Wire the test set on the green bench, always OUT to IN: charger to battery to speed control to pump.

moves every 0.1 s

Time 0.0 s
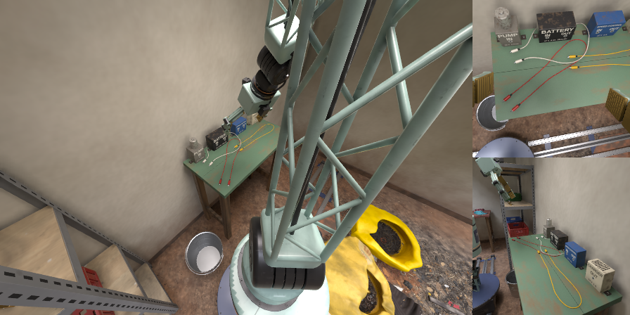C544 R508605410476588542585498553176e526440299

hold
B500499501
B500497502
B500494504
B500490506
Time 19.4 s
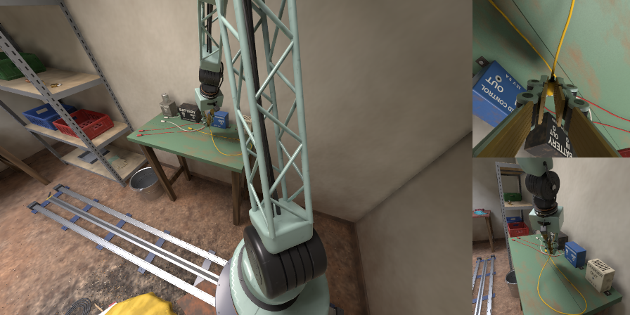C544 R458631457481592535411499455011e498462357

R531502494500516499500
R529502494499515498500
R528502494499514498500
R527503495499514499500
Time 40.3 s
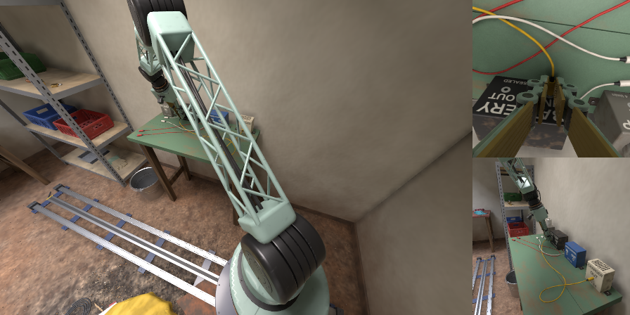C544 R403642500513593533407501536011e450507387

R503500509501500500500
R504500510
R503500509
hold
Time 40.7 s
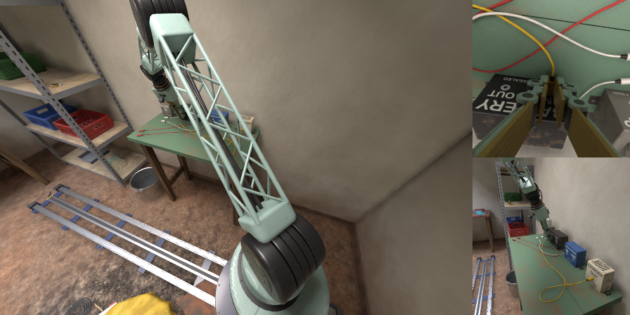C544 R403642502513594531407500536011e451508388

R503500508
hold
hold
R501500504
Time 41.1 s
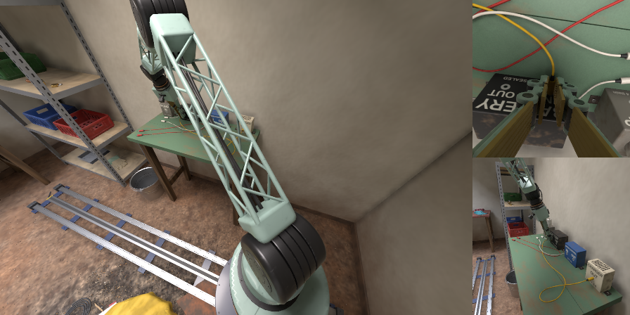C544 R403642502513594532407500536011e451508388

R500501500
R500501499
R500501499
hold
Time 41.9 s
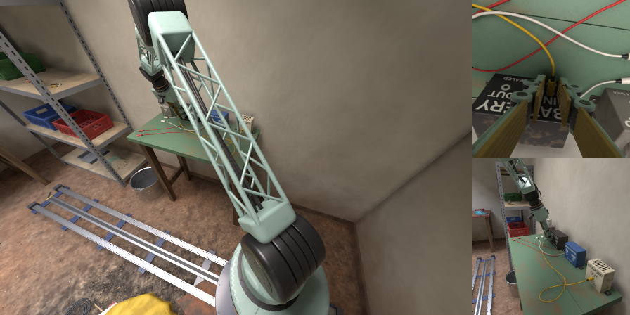C544 R403642501513593534407500536024e450507387

R500498500
R500498500
R500497499
R498492497
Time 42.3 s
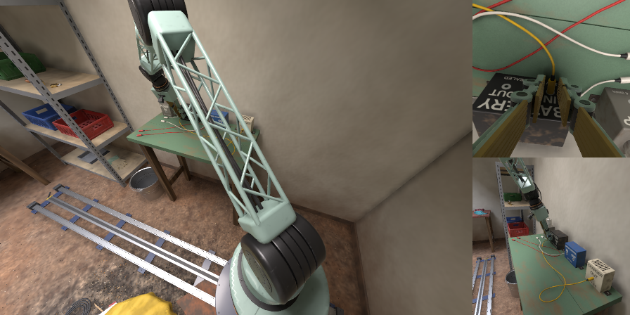C544 R403641501513593534407500536024e451506387

R497486494
R494481492500497500500
R490481491500492500500
R485484491500487500500
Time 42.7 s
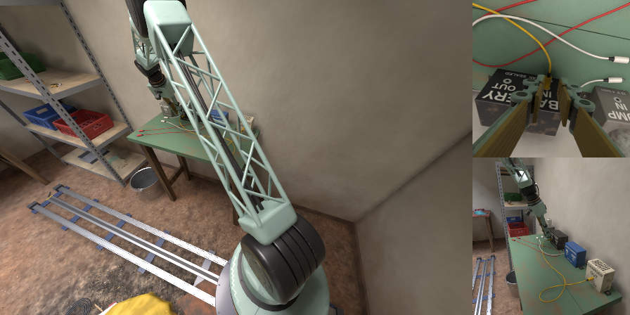C544 R399633498510593535404500529024e451502383

R483488491500484500500
R481493491500482500500
R480495491500481500500
R480496491500481500500
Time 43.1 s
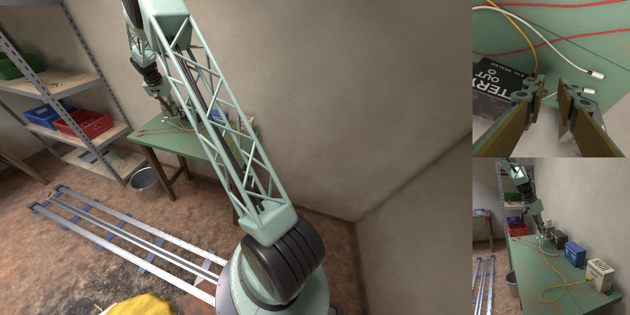C544 R391630494501593537400501502024e452497378

R480497492501481501500
R480500491500481501500
R481500491500480501500
R481500492500480501500
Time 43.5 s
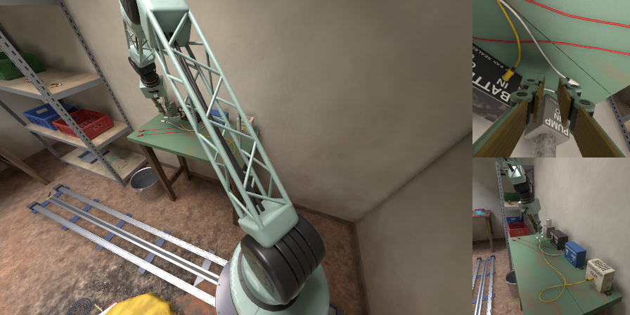C544 R383630490491593537404501474024e452494376

R481499492500481501500
R480500491500481501500
R480500491500480501500
R481500491500480501500
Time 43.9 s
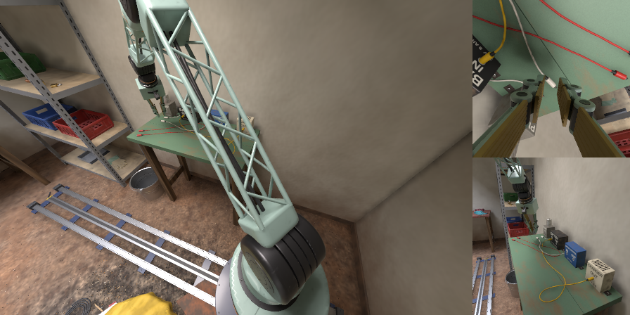C544 R374630486481592533415501447024e452494376

R481500492500481502500
R480500491499481502500
R481500491499480501500
R480500491500480501500
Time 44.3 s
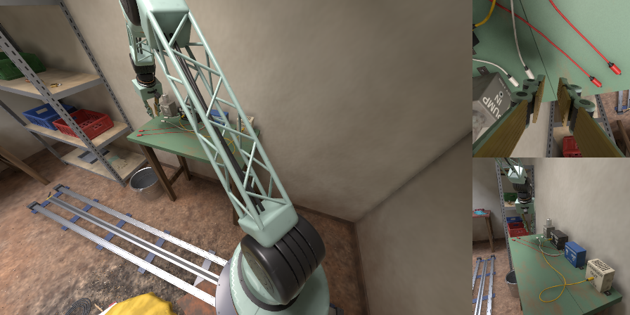C544 R366629483472592526433501426024e452495376

R480500492500480502500
R480501491499480502500
R481501491499481502500
R480500491500481501500
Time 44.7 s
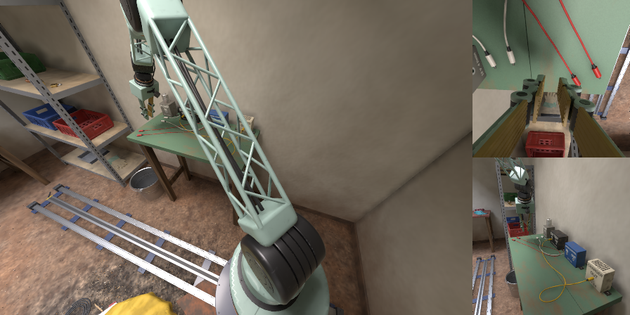C544 R358630479465592517457500410024e450498379

R481500491500480501500
R480502492499480502500
R481505492499481502500
R481505491500481502500
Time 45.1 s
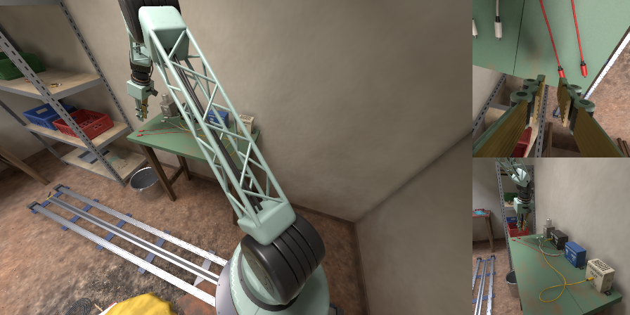C544 R349630475461592506484500401024e447504382

R482506491500481501500
R484506493499484501500
R488504495499488501500
R493502497500493502500
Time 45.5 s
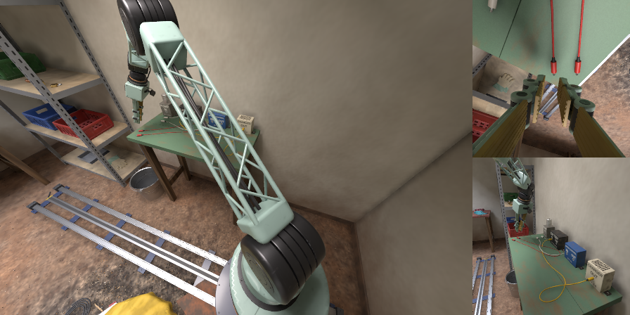C544 R343632472460592498506500400024e444512386

R497500498
R499501499
R500501500499500500500
hold
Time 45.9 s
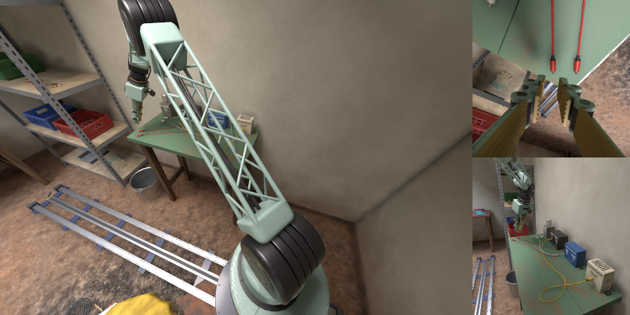C544 R343633472459591497507500400024e443512386

R500500500500500500500
hold
hold
R500502500500499500500
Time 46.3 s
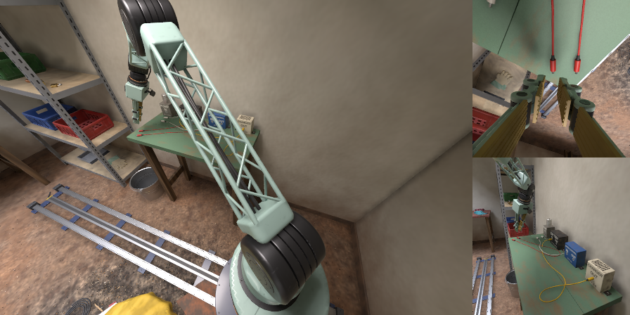C544 R343633472459591497507500400024e443512386

R500506500500498500500
R500517501500496500500
R500527501500493500500
R500532501500491500500
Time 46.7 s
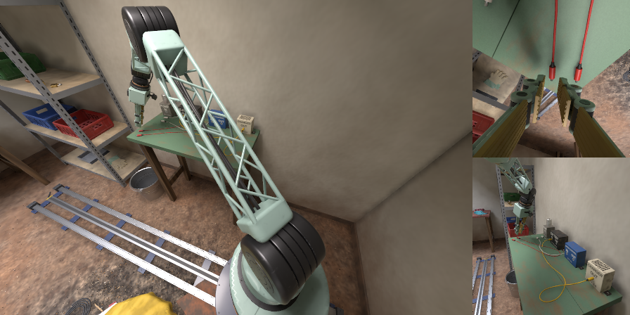C544 R343641472460591494515500401024e442517389

R500531500500492500500
R500524501500495501500
R500517500
R501508500500499500500
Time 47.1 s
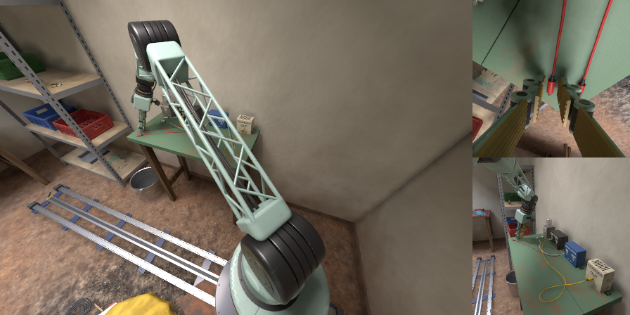C544 R343650472460591491521500402024e440524393

hold
R500501500
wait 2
R500501500500500500490
R500501500500500500490
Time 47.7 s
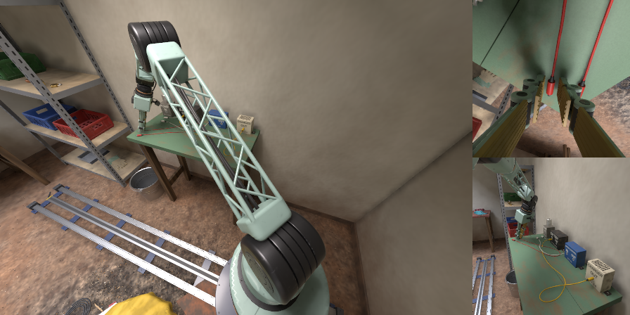C544 R343650472460591491522500402024e440525393

R500501500500500500490
R500501500500500500484
hold
hold
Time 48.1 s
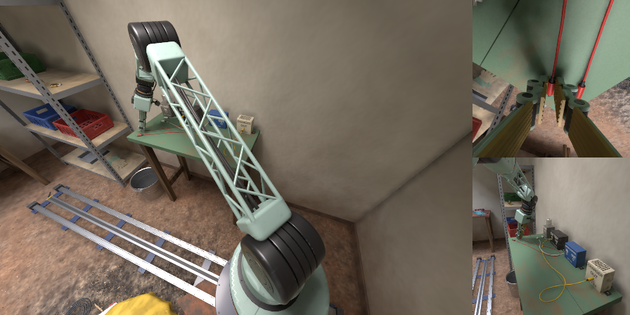C544 R343650472460591491522500402012e440524393

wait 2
R500499500
R500497500
R500490500500501500500
R502483500500502500500
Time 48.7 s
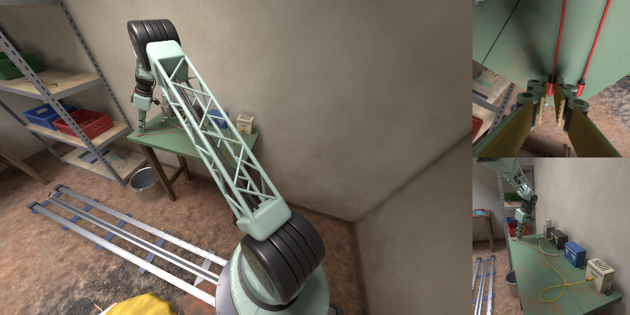C544 R343648472460591491521500402011e441524393

R507478501500505500500
R512477502500509500500
R517478502500514500500
R521480502500518500500
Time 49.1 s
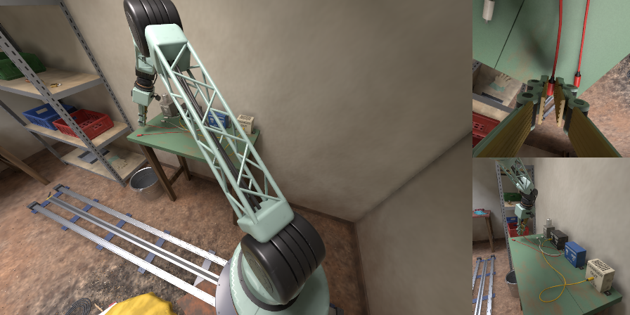C544 R349639473458591498504500400011e445513389

R523483503500519499500
R523486503500519499500
R523489502500520499500
R523492502500520499500
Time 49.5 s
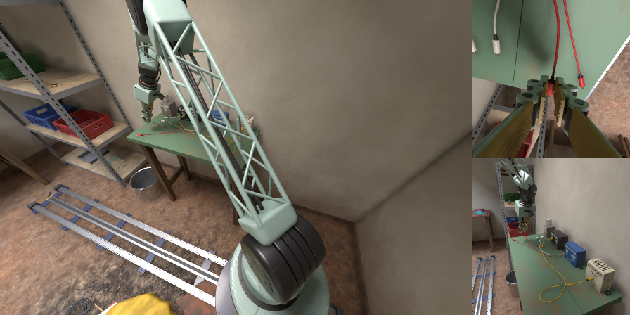C544 R359633474459590510475500403011e452500382

R523494502500520498500
R523496503499519498500
R524496502499519498500
R524497503500520499500
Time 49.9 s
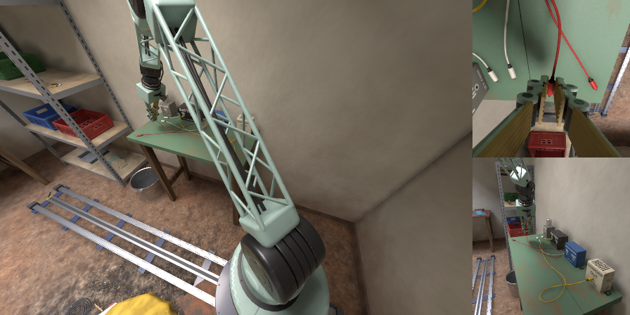C544 R369631475464591521449499414011e456492376

R524498502500520499500
R523499503500520499500
R523499503500520498500
R523500503500520498500
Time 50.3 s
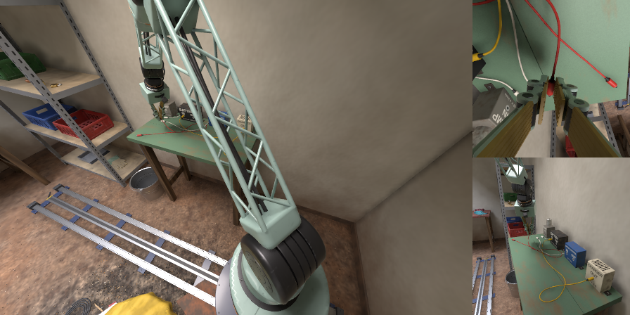C544 R379631477471591530426499433011e459487372

R524501502500520498500
R524501502500520498500
R523501502500520498500
R523502503500520499500
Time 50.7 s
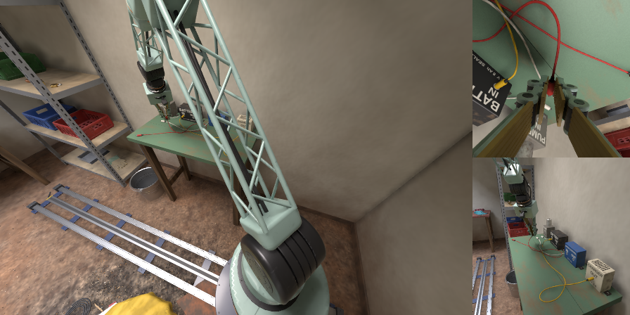C544 R389631477481591537410499457011e460484369

R524503503500520499500
R524504503500520498500
R523504503500520498500
R523505503500520498500
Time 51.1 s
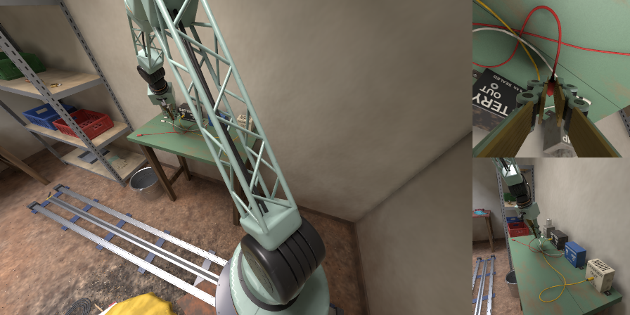C544 R399633479493591541401499485011e460483368

R524505503501520499500
R524506503501520499500
R524507502500520499500
R524508502499520498500
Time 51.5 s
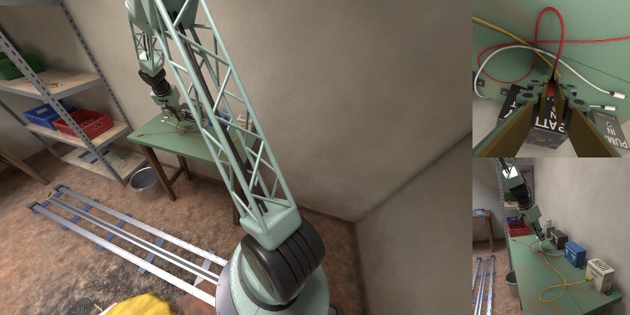C544 R409635480505591541401499514011e459484369

R523508504500519498500
R520509507500516498500
R517510512500511499500
R513511516500506499500
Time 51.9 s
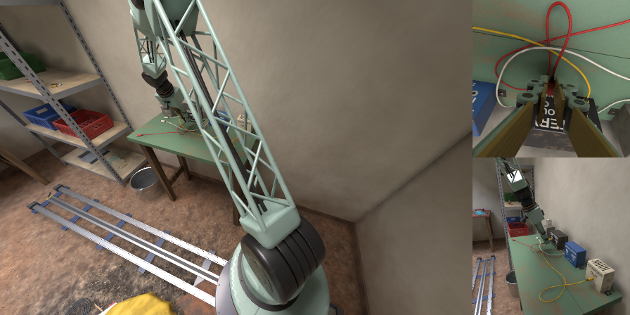C544 R417639483514591539406500534011e458488373

R509510517
R506508515501501500500
R504504508
R501502503
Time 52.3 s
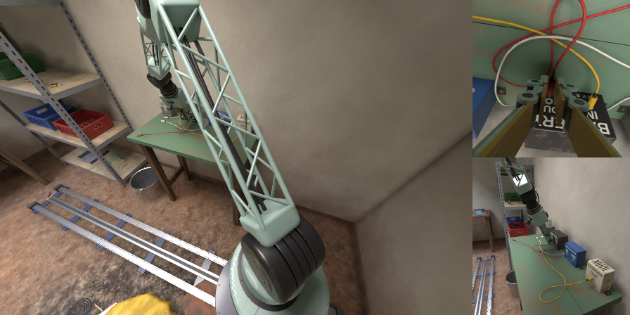C544 R420642488515591539406500535011e458492378

hold
hold
R500500500
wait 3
R500500501
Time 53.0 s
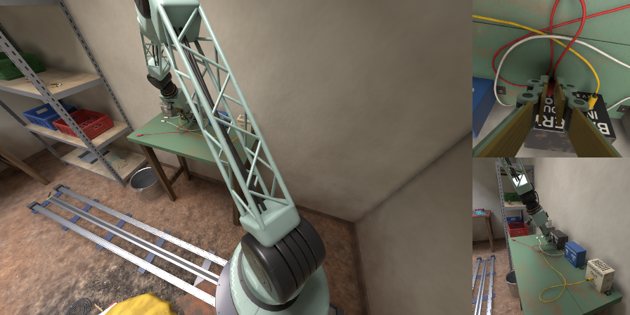C544 R419642488515591539406500535011e458492378

R501499504
R501499505
R502500505
R502500505
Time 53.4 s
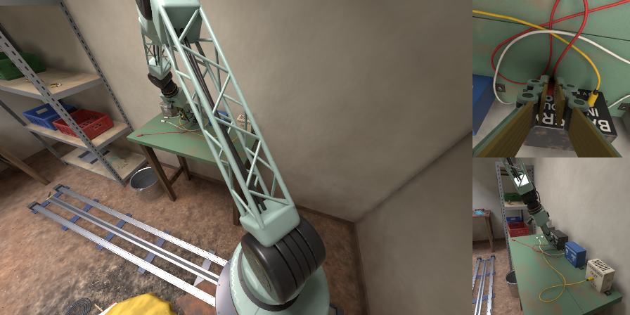C544 R420642490515591539406500535011e459493379

R502500505
R502499505
R502500505
R502500506
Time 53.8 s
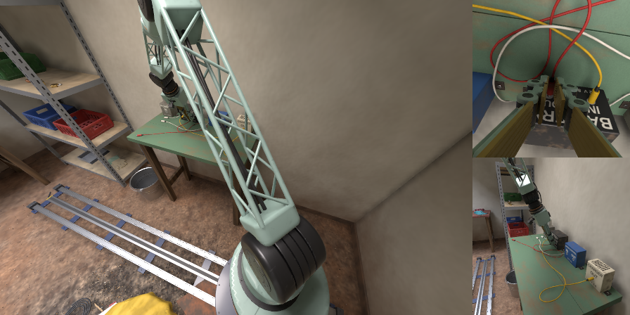C544 R421642492515591538406500535011e459494380

R503500507
R503499508
R503499508
R503499510
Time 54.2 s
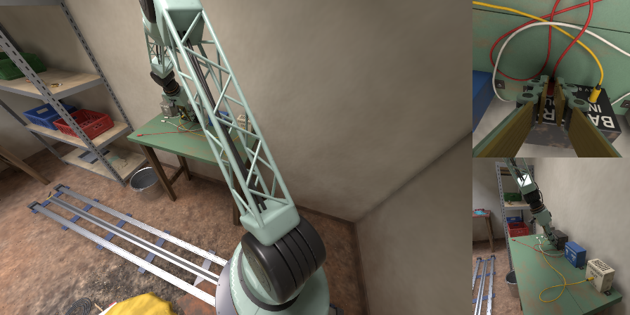C544 R421642494515592537406500535011e460494381

R503499511
R503499509
hold
hold
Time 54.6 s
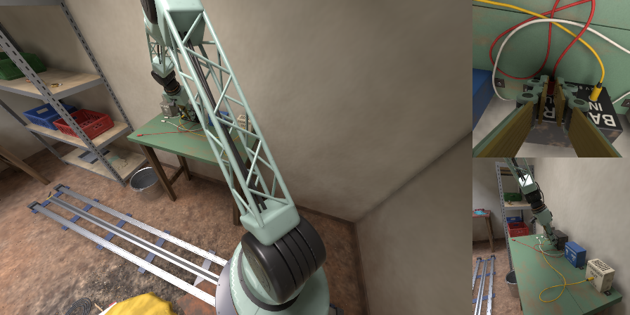C544 R422642494514592537406500535011e460495382

hold
R501500504
R499500501
R499500499
hold
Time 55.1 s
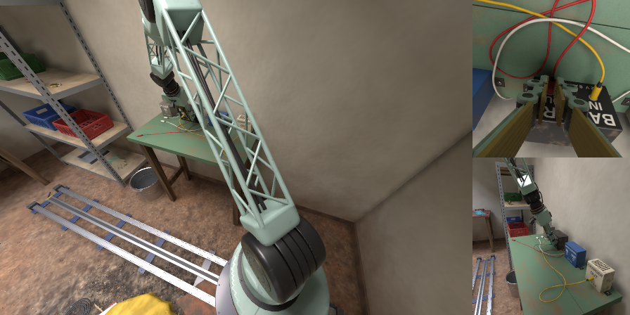C544 R421642494515591540406500535011e459494381

R500500499
hold
hold
R500500500500500500512
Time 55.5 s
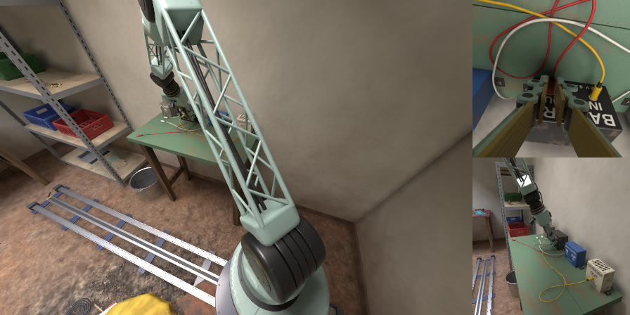C544 R421642494515591540406500535011e459494381

hold
hold
R500499500
R500498500
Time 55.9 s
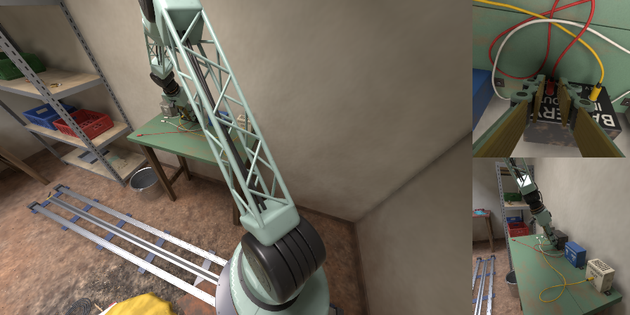C544 R421642494515591539406500535024e460494381

R500497499
R499492496
R497486494499499500500
R492481491499496500500
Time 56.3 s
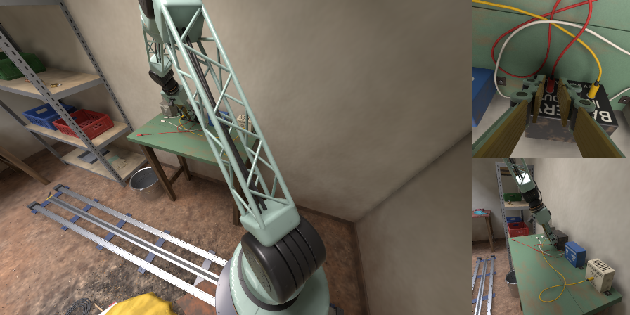C544 R421638493514591539406500535024e460492379

R488482490500492500500
R484484489500488500500
R480488490500484500500
R477493490499481500500
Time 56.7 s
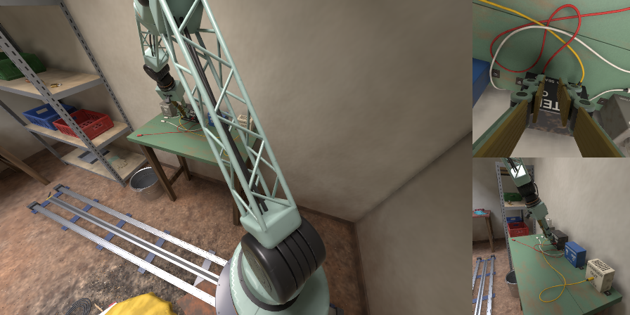C544 R414632488508591541402500518024e461486373

R476494490499481500500
R477495491499481500500
R477498491499480501500
R477499490499480501500
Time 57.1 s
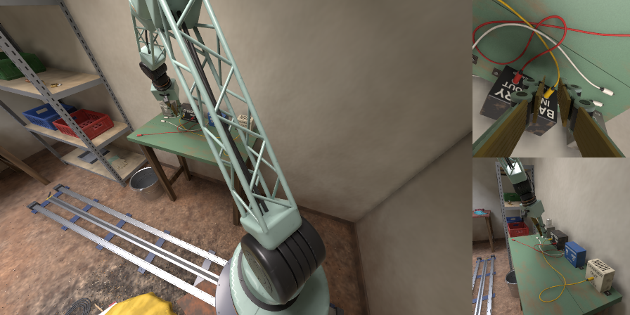C544 R404630484497591541401501490024e461484370

R477500490500481501500
R477500491500481501500
R477500491499480501500
R477500490499480501500
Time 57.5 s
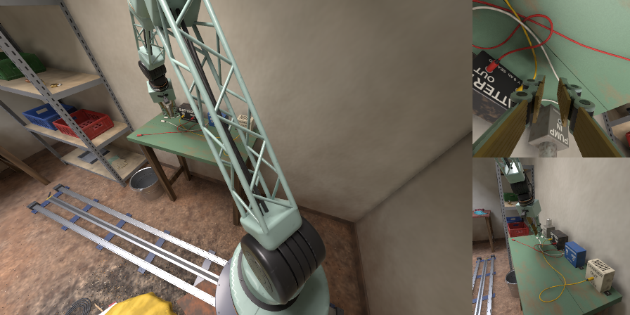C544 R394630480486591539407502462024e461483369

R476500490499480501500
R477499490499481501500
R477500491499481501500
R476500490499480501500
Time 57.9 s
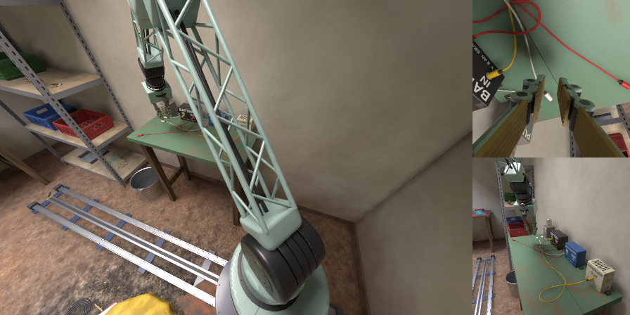C544 R384629476476591533422502438024e460484370

R476500490499480501500
R476500490499480501500
R477501490499480501500
R476501490499480502500
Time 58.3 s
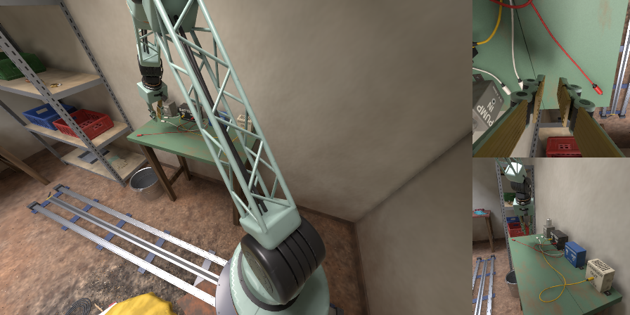C544 R374629472468592524443501418024e458486371

R476500490499481502500
R477500490499481501500
R476501490499480501500
R477501490499480501500
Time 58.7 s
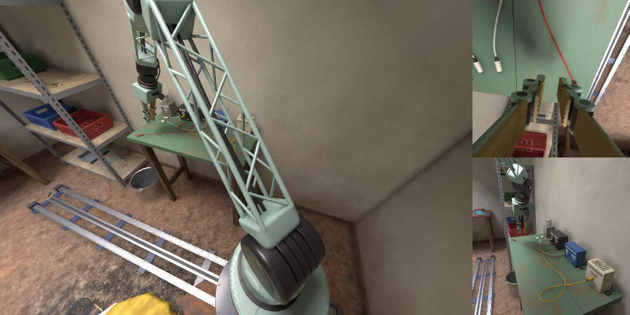C544 R364630468463592513468501405024e455491374

R477501490499480501500
R477503490499481501500
R477505491500481501500
R477504491500481501500
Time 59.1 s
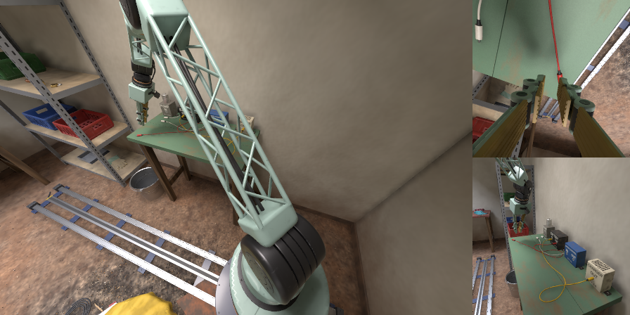C544 R354630463461592502497500400024e450498378

R478505491499482501500
R482505492499485501500
R486504494500488501500
R491502496500493501500
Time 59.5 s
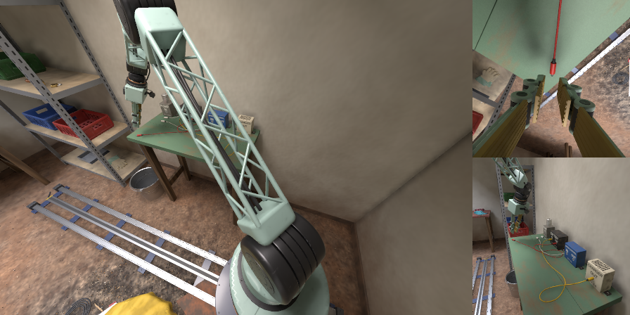C544 R347632460462592492520500402024e445505382

R496502499500497501500
hold
hold
hold
